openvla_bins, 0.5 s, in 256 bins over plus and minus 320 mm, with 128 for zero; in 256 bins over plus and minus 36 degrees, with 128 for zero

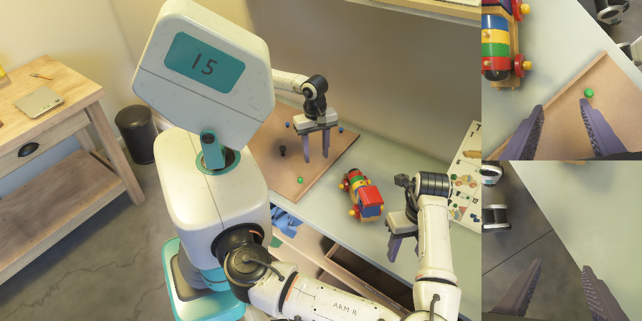R 415 236 912, 12 70 70, 99 -16 0, 60. L 252 -15 1210, 15 76 63, -97 25 -7, 54. Base. Camera 987, -12 -70 -70

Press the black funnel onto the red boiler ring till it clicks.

128 128 128 128 128 128 120 99 111 165 115 121 117 108 128 128 128
